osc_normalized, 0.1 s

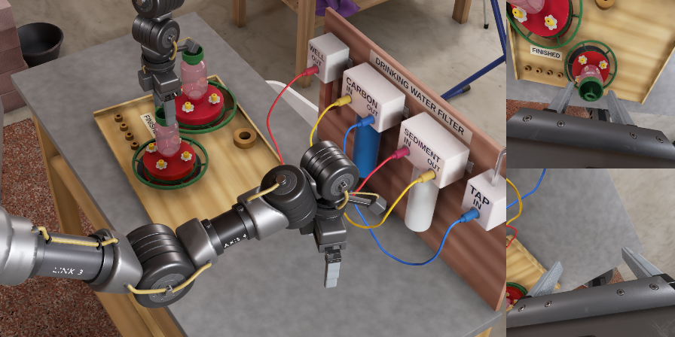R 647 -88 239, 0 0 -100, 0 -100 0, 110. L 420 410 190, 1 0 -100, 27 -96 0, 61. Camera 354 -1004 1388, 13 70 -70, 98 -18 0

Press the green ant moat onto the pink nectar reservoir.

[0.000, 0.000, 0.000, 0.000, 0.000, 0.000, -1.00, -0.007, 0.004, 0.109, 0.000, 0.000, 0.000, -0.11]
